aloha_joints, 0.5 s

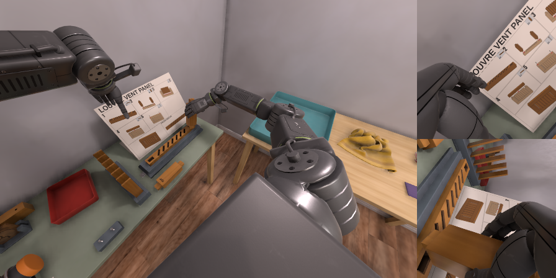R joints 45 60 -46 70 124 -57 -117, 593 -358 955, 59 14 -79, 0 98 17, 39, tips 13 12 104, 18 64 105, 3 63 105, -11 62 102, -23 60 91. L joints 120 3 -110 82 86 -69 81, 563 -76 1158, 0 0 -100, -100 0 0, 81, tips 13 10 103, 18 -89 104, 3 -90 105, -11 -90 102, -24 -88 86. Torso joints 770. Base. Head -41 50. Camera 112 -53 1435, 48 -42 -77, -65 -76 0
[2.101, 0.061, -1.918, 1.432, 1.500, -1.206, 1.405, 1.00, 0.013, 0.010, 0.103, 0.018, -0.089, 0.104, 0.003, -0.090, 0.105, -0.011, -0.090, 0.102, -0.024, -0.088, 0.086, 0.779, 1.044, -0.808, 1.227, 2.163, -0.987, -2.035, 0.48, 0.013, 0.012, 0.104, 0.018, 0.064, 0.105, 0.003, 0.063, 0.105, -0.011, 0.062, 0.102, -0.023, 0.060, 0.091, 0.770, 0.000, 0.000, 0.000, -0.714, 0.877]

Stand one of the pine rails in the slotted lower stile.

[2.101, 0.061, -1.918, 1.433, 1.500, -1.206, 1.406, 1.00, 0.013, 0.010, 0.103, 0.018, -0.089, 0.104, 0.003, -0.090, 0.105, -0.011, -0.090, 0.102, -0.024, -0.088, 0.086, 0.785, 0.990, -0.770, 1.178, 2.110, -1.036, -2.349, 0.29, 0.014, 0.059, 0.083, 0.017, 0.037, 0.096, 0.004, 0.048, 0.101, -0.010, 0.055, 0.101, -0.023, 0.057, 0.092, 0.770, 0.000, 0.000, 0.000, -0.713, 0.877]
